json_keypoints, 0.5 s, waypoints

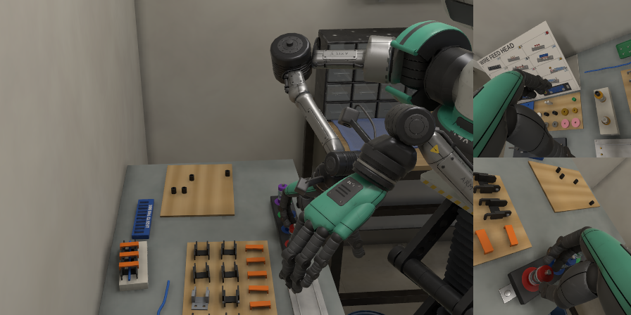R 350 -211 74, 2 0 -100, 24 -97 0, 23, tips 14 28 125, 25 68 126, 6 65 125, -10 43 56, -22 42 51. L 564 192 321, 0 0 -100, -100 0 0, 96, tips 15 12 123, 21 -106 124, 4 -106 125, -13 -107 122, -28 -104 102. Base. Camera 958 721 827, -39 -79 -47, -90 44 0
{"right": {"points": [347.7, -210.9, 193.6, 345.3, -189.4, 73.6, 355.6, -231.6, 73.7], "thumb": [14.5, 28.2, 124.7], "index": [24.8, 67.7, 125.7], "middle": [5.8, 65.5, 125.4], "ring": [-10.4, 42.9, 56.2], "little": [-21.9, 41.7, 51.0]}, "left": {"points": [564.7, 191.9, 441.4, 506.5, 191.6, 321.5, 622.5, 191.6, 321.3], "thumb": [15.1, 12.0, 123.1], "index": [21.1, -105.7, 124.2], "middle": [4.0, -106.2, 125.3], "ring": [-12.5, -106.9, 121.5], "little": [-28.1, -104.4, 102.2]}, "base": [0.0, 0.0, 0.000]}

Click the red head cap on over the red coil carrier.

{"right": {"points": [349.6, -211.9, 207.9, 345.6, -189.3, 87.9, 356.2, -234.5, 88.0], "thumb": [14.6, 26.7, 124.7], "index": [23.8, 67.7, 125.7], "middle": [5.8, 67.0, 125.4], "ring": [-10.4, 40.9, 62.2], "little": [-21.7, 39.1, 56.5]}, "left": {"points": [564.6, 191.7, 441.4, 506.4, 191.4, 321.5, 622.4, 191.4, 321.3]}, "base": [-0.1, 0.0, 0.000]}
